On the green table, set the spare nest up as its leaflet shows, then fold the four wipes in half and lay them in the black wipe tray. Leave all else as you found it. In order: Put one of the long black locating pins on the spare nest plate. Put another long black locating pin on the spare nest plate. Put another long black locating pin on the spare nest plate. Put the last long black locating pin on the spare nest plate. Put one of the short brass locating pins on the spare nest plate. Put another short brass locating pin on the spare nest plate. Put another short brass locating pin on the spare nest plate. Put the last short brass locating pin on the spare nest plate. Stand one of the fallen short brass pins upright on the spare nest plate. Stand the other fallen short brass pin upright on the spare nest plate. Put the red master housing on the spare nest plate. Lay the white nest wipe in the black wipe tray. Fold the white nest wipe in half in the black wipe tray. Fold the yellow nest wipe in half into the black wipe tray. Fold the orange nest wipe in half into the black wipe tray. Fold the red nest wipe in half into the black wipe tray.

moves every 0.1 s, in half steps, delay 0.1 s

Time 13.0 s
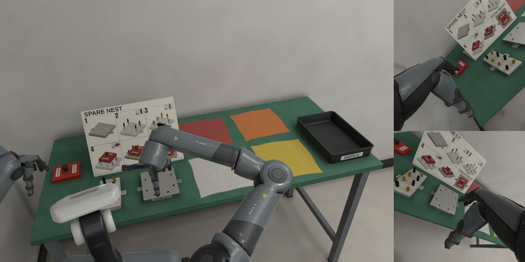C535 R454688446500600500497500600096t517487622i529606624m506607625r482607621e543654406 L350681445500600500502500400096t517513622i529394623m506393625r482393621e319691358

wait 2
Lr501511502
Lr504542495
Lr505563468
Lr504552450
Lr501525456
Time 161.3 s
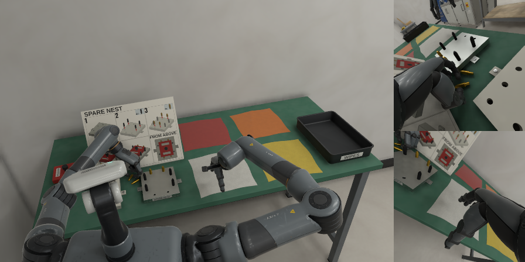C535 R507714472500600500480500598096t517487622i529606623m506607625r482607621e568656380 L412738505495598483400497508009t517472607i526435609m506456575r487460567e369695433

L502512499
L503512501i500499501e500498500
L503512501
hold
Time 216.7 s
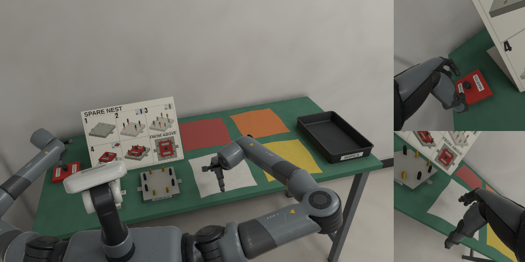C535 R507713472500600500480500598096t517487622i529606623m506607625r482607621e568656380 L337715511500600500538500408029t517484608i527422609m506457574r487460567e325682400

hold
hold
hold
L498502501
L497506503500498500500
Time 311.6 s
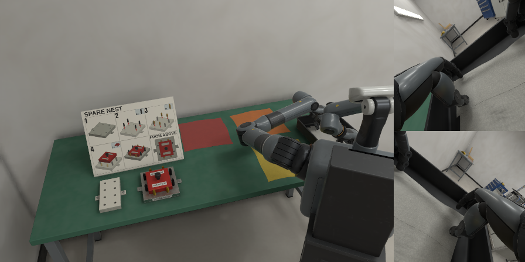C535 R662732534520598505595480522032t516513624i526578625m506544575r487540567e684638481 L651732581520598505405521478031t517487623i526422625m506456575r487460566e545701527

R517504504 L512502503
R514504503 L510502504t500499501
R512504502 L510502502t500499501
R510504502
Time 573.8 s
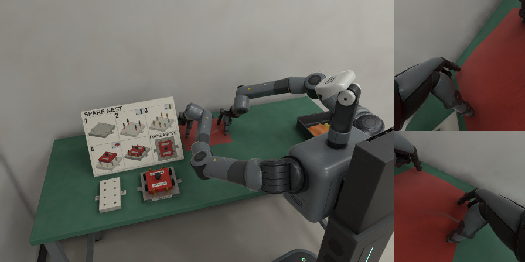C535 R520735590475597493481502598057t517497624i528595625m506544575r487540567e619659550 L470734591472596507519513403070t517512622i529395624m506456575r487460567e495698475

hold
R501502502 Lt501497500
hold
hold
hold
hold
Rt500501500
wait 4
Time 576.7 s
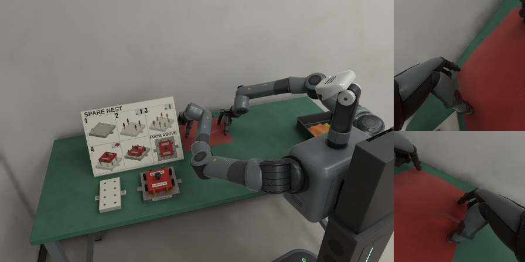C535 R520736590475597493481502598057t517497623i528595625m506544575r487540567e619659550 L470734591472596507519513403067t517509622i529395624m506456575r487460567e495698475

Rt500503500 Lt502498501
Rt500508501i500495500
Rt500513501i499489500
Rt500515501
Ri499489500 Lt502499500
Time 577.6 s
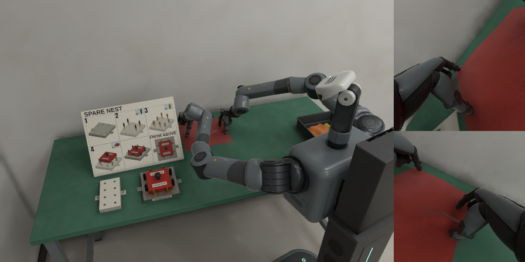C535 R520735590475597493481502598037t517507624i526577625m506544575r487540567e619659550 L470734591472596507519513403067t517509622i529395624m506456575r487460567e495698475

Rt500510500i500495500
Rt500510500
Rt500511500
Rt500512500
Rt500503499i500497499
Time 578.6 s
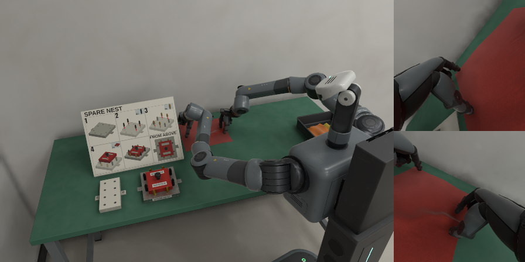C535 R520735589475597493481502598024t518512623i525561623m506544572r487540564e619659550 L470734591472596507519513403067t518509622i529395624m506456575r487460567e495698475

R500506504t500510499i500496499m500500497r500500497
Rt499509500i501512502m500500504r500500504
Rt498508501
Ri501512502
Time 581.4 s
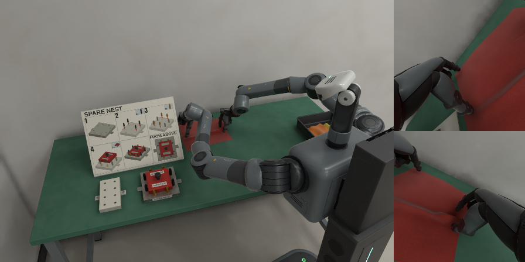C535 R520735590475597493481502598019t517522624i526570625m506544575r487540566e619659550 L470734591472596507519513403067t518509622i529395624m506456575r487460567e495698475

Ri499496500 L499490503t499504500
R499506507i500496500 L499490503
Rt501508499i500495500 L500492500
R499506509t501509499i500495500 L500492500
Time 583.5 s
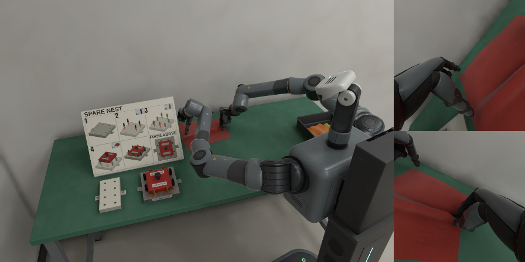C535 R519735592475596492480503598000t516532625i523547624m506544571r487540563e618660550 L470728591472596507519513403071t517513622i529395624m506456575r487460567e495696475

Rm500500497r500500497
R502508506m500500497
Rm500500497r500501497
Rm500500497
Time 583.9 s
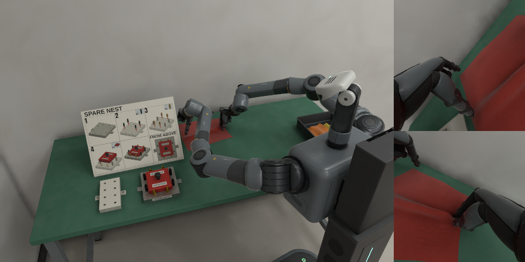C535 R519735592475596492480503598000t516532625i523546624m506544567r487541559e618660550 L470728591472596507519513403071t517513622i529395624m506456575r487460567e495696475

Rr500501498
Rm500501498r500501498
Rr500501499 L499504503
Rr500501499
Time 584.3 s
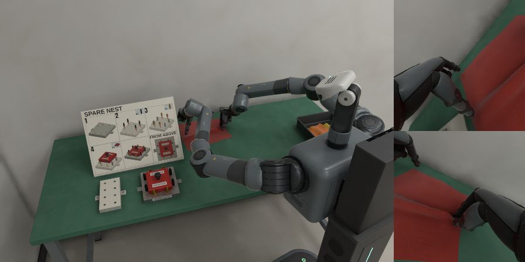C535 R519735592475596492480503598000t516532625i523546624m506545564r487542557e618660550 L469728591472596507519513403071t517513622i529395624m506456575r487460567e495696475

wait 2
R502506506t502518494i499488494
R502504506t502519494
R502502506i499487494
R502498506
R502496504 L501500502
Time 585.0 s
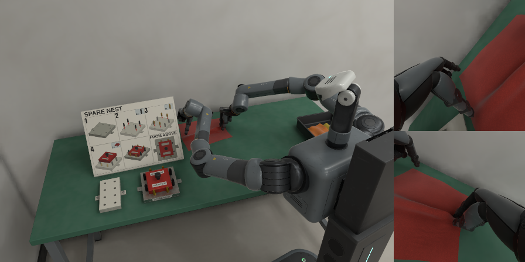C535 R519735592475596492480503598000t516533625i523547624m506545563r486543556e618660550 L469729591472596507519513403071t517513622i529395624m506456575r487460567e495696475

R502492504
R501490502t502514496i499491496
R503490501t502511497i499495498
R503490501m500500501r500500501
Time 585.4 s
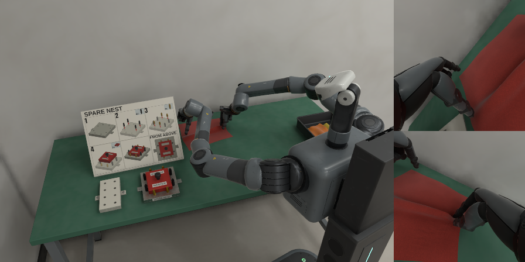C535 R519733593475597493481502598000t515533624i523546623m506545563r486543556e619659550 L470729592472596507519513403071t517513622i529395624m506456575r487460567e495696475

R503490501m500499502r500500502
R502492499r500499502
R502494499
R502496499
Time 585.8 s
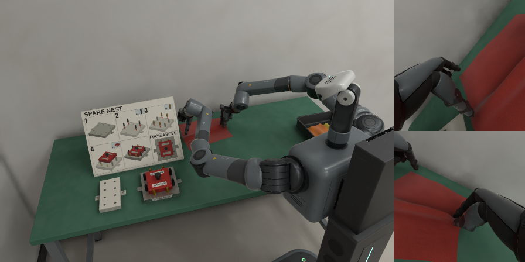C535 R520731593475597493481502598000t515533624i523547624m506544565r487542558e619658550 L470729592472596507519513403071t517513622i529395624m506456575r487460567e495696475

R502496499
hold
hold
Rm500500501
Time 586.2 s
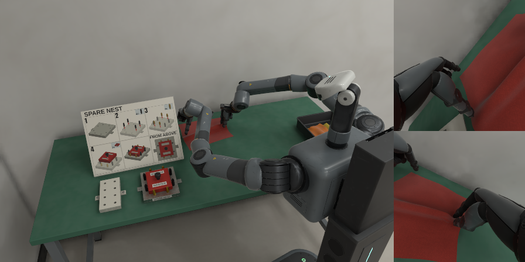C535 R520731593475597493481502598000t515533624i523547624m506544566r487542558e620658550 L469729592472596507519513403071t517513622i529395624m506456575r487460567e495696475

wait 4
R502498499
hold
hold
hold
Lt500495501i500505501
R502500499 L502498499t500490502i499510501
R504500500 L504496500t500489501i499511500
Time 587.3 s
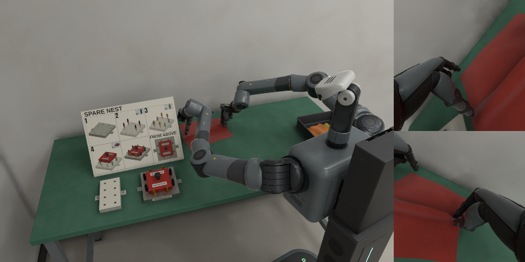C535 R520731593475597493480502598000t515533624i523547624m506544566r487542558e620657550 L469729592472596507519513403069t517512622i529396624m506456575r487460567e495696475

R505498502 L507496501t500488501i499512500
R507498501 L510494502t500489500i499512500
R509498501 L510494502t500488500i499512500
R509500501 L512492503t500491500i500505500
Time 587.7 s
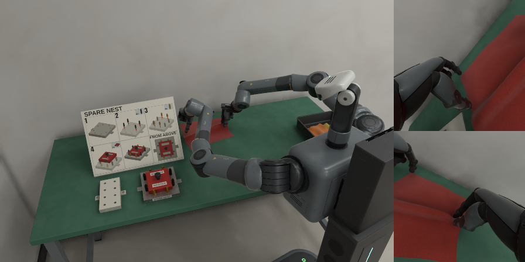C535 R521730593475597493481502598000t515533624i523547624m506544566r487542558e621657550 L471728592472596507519513403047t517497624i527412625m506456575r487460567e495696476

R512498502 L516492502t500496500i500504500
R514498503 L517492499499500498500t500497500
R514498503 L516492497498500496500t500499500i500504500
R514498503 L517494495498500494500t500501500i500501500
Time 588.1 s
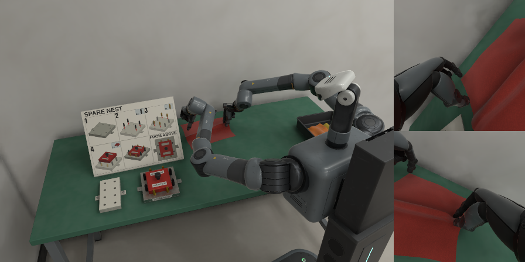C535 R524730594475597493481502598000t515533624i523547624m506544566r487542558e624656551 L474726592473596507519512403034t517488624i527420625m506456575r487460567e495696476

R517498504 L518496492499500492500t500501500i500502500
R516498502 L518498490499500492500t500499500i500499500
R516498502 L517498489499500492500
R517498504 L519498488497500493500
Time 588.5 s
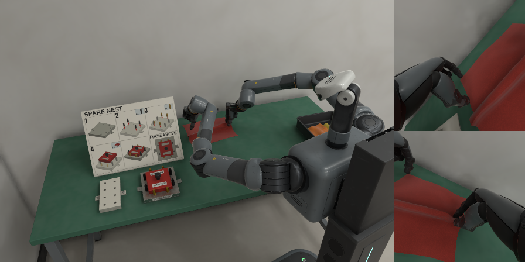C535 R527730594475597493480502598000t515533624i523547624m506544566r487542558e626655552 L478725591477597506519510402034t517489624i526421625m506456575r487460567e495696475

R516500502 L519498488497500493500
R517498504 L517498489499500492500
R516498502 L517498489499500492500
R514498503 L517498489499500492500
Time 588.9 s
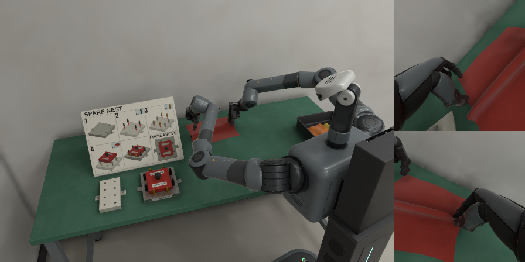C535 R531730595475597493481502598000t515533624i523547624m506544566r487542558e630654552 L482725588483598504520508402033t517488624i527420625m506456575r487460567e494697473

R515498505 L519498490496500491500
R516498502 L519498490496500491500
R516498502 L519496490499500492500
R517498504 L517498489499500492500
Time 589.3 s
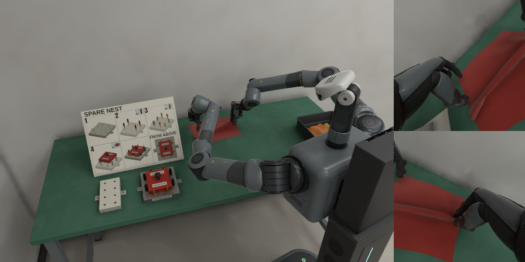C535 R534729595475597493480502598000t515533624i523547624m506544566r487542558e633653553 L486725585489599502520505402033t517488624i527420625m506456575r487460567e493697472

R514498503 L517500489497500493500
R514498503 L516498491497500493500
R512498503 L514498492500500494500
R509498501 L512498493500500494500
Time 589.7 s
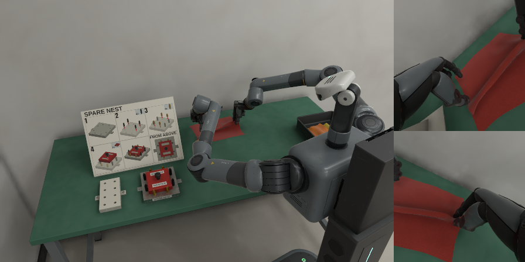C535 R537729596475597493481502598000t515533624i523547624m506544566r487542558e636652553 L490725583495600501520502402033t517488624i527420625m506456575r487460567e493698471

R509498501 L510500493
R507500501 L507500495498498496500
R507500501 L505500496
L505498496499500498500
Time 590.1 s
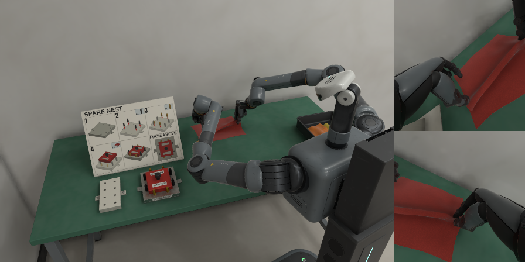C535 R539729597475597493480502598000t515533624i523547624m506544566r487542558e638652553 L493724581499600500521500402033t517488624i527420625m506456575r487460567e492699470

hold
hold
R502500499 L500500500
hold
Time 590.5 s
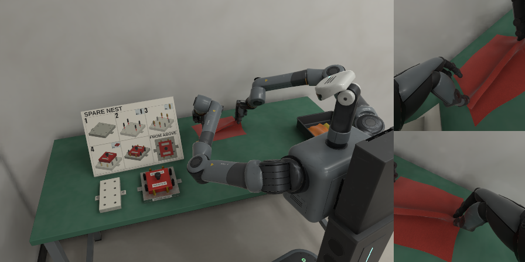C535 R540729597475597493480502598000t515533624i523547624m506544566r487542558e638652553 L493724581499600500521500402033t517488624i527420625m506456575r487460567e492699470

hold
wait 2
L502498499
L501498497
hold
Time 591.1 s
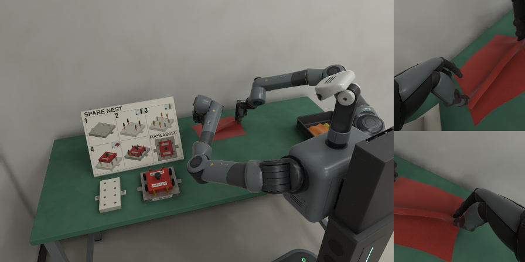C535 R540729597475597493481502598000t515533624i523547624m506544566r487542558e638652553 L493724581499600500521500402033t517488624i527420625m506456575r487460567e492699470

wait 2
R500498500
R498496501 L502498499
R497492499
R497490499 L503500497500498500500
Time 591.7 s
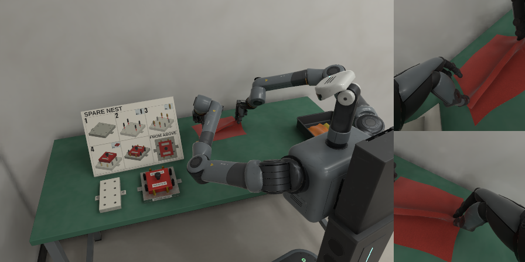C535 R540728597475597493481502598000t515533624i523547624m506544566r487542558e638652553 L493724581499600500521500402033t517488624i527420625m506456575r487460567e492699469

R497488499 L502500495500496500500e495496493
R497486499 L502500495500496500500
R497484499 L504498494500496500500
R497482499 L504500494
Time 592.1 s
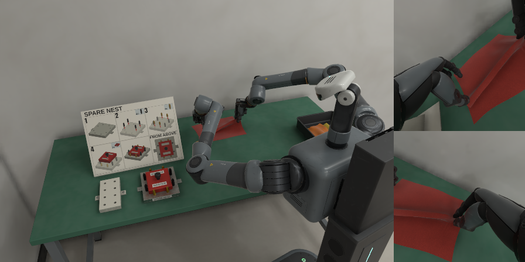C535 R539726596475597493480502598000t515533624i523547624m506544566r487542558e638651553 L494724580499600500523500403033t517488624i527420625m506456575r487460567e491698469

R497482499 L504500494500496500500
R497484499 L504500494500496500500
R497484499 L504500494500496500500
R497484499 L501500493500496500500
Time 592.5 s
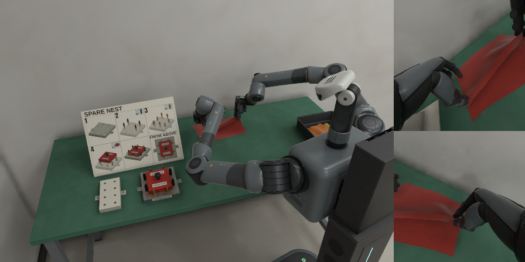C535 R538722596475597493480502598000t515533624i523547624m506544566r487542558e638649553 L495724578500600500526500404033t517488624i527420625m506456575r487460567e491699468

R497484499 L501500493500496500500
R497484499 L504500494500496500500
R498486501 L505500496
R498488501 L503500497500498500500
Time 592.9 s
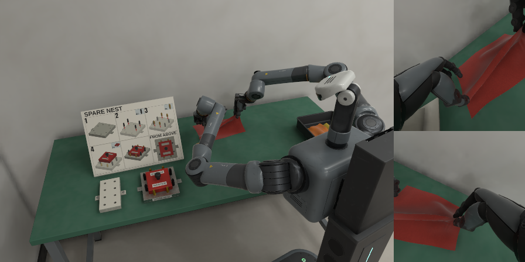C535 R538719596475597493480502598000t515533624i523547624m506544566r487542558e638648552 L495724577500600500529500404033t517488624i527420625m506456575r487460567e491700467

R497492499
hold
R500498500
hold
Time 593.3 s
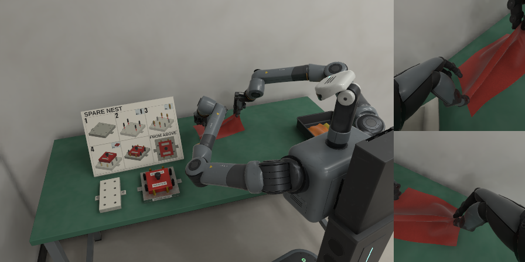C535 R537717596475597493480502598000t515533624i523547624m506544566r487542558e638648552 L495724577500600500530500405033t517488624i527420625m506456575r487460567e491700466

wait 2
L502500499500498500500
L502502499
L500504500499498498500
L500506500499496498500
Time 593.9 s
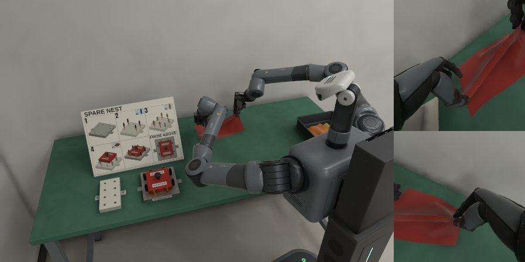C535 R537717596475597493480502598000t515533624i523547624m506544566r487542558e638648552 L496724577500600500531500405033t517488624i527420625m506456575r487460567e491700467

L500508500498494501500
L500512500498494501500
L501510502498494501500
L501512502499494498500
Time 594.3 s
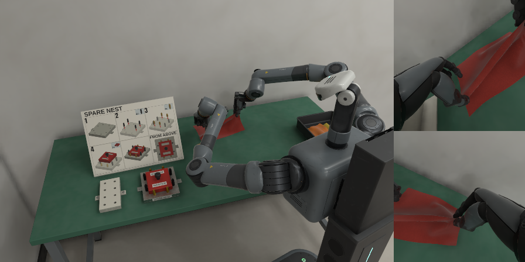C535 R537717596475597493480502598000t515533624i523547624m506544566r487542558e638648552 L496726577500600499534499406033t517488624i527420625m506456575r487460567e491700467

L501512502499494498500
L500514500
L500516500500498500500
L500518500
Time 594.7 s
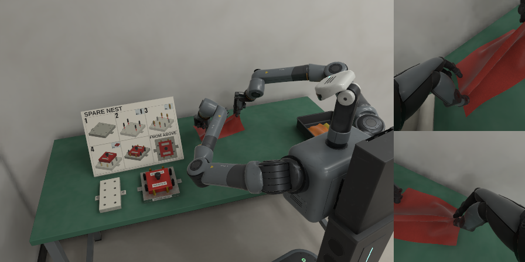C535 R537717596475597493480502598000t515533624i523547624m506544566r487542558e638648552 L496730577501600498538498407033t517488624i527420625m506456575r487460567e492702468

L500518500
L500518500
L500514500
L499510498
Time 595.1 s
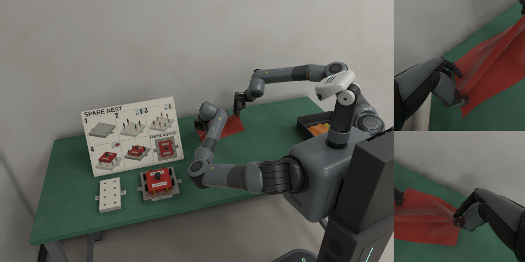C535 R537717596475597493480502598000t515533624i523547624m506544566r487542558e638648552 L496733577501600498538498408033t517488624i527420625m506456575r487460567e493703467

L499508498
L500504500
hold
L500502500
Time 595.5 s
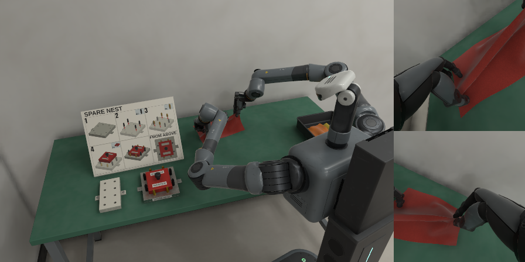C535 R537717596475597493480502598000t515533624i523547624m506544566r487542558e638648552 L496735577501600498538498408033t517488624i527420625m506456575r487460567e493704467

hold
Li500499500
Lt500498500i500502500
L501502497t500496500i500505500
R497502499t503510498r500500501 Lt500496500
L501502497t500496500
Rm500500501 L502502495t500496500i500505500
Lt500496500
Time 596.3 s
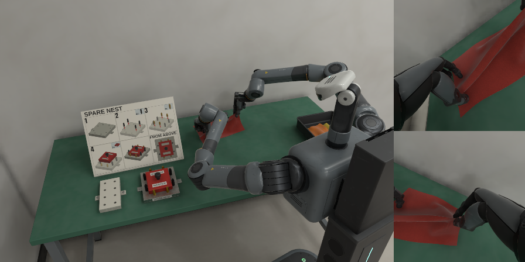C535 R537717596475597493480502598000t515534624i523547624m506544566r487542559e638648552 L496735577501600498538498408028t517484624i526423625m506456575r487460567e493704467

R500502500 L502500495t499496500i499505500
Ri499495498r500500501 Lt499496500i499505500
R497502499 L501502497t500495500i500505500
L503502497t500495500i499506500
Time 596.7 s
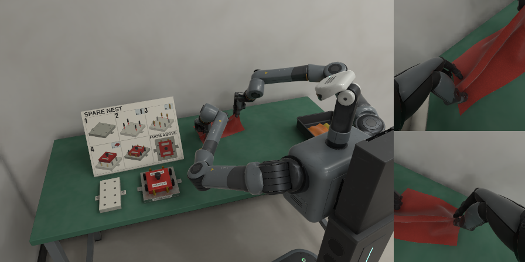C535 R537718596475597493480502598000t515534625i523547624m506544567r487542559e638648552 L496735576501600498538498408022t517479624i526426625m506456575r487460567e492704466

L502502495t500495500i499507500
R499502498 Lt500495500i499507500
L500502496t500495499i499508499
L502502495t500495500i499509499
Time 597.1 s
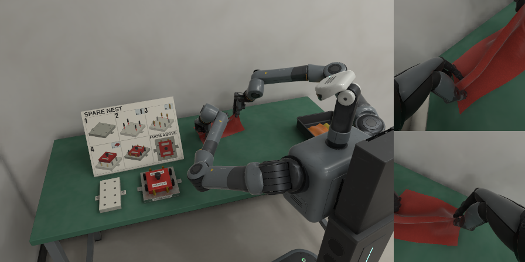C535 R537718596475597493480502598000t515534625i523547624m506544567r487542560e637649552 L496735575501600498538498408013t517473624i525431626m506456575r487460567e492705465

R498502501 Lt500496500i499508499
L503500497t500497500i499507499
L503500497t500495500i499506500
R499500498 Li500506500
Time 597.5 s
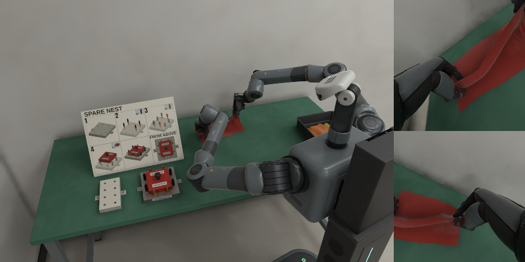C535 R536718596475597493480502598000t515534625i523547624m506544567r487542560e637649552 L497735575501600498538498408005t517468624i525438625m506456575r487460567e492705465

Lt500495500i500506500
Lt500495500i499508499
Lt500495500i499507500
Lt500495500i499507499
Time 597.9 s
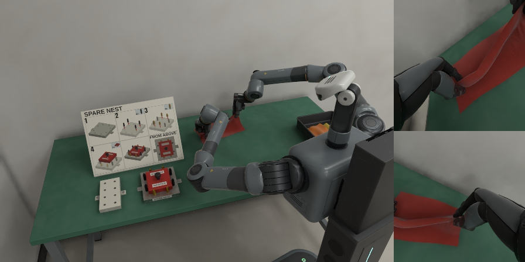C535 R536719596475597493480502598000t515534625i523547624m506544567r487542560e637649552 L497735574501600498538498408000t517463624i524444626m506456575r487460567e492705465

Lt500493499i499507498
Lt500492499i499508498
Lt501494498i500505498
Lt501490497i499509497m500500499r500500499
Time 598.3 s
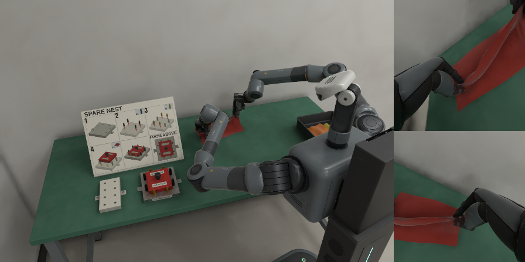C535 R536718596475597493480502598000t515534625i523547624m506544567r487542560e637649552 L497735574501600498538498408000t516462625i524447626m506456575r487460567e492705465

Lt502486495i499513495m500500497r500500497
Lt502485495i499515494
Lm500500497r500500497
Lm500500497r500500497
